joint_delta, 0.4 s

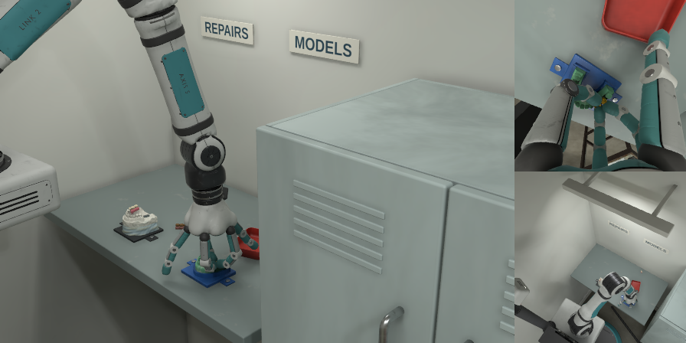R joints 23 43 122 -4 13 95, 448 -168 28, 4 -3 -100, -41 -91 1, 6, tips 0 -10 133, 100 -32 140, 7 10 133, -7 9 133, -95 -31 142. Torso joints 809. Base. Camera -332 -1017 695, 68 63 -37, 67 -74 -2

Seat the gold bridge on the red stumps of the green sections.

R500500500500500500494t500504497i504499497m499497499r502498498l500500500 B500500500
